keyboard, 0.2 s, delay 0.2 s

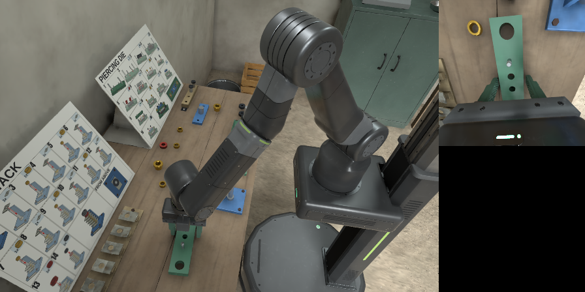R -47 758 427, 0 100 0, 100 0 -8, 60. Base. Camera 775, 4 70 71, 100 -6 0

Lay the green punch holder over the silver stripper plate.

> x21
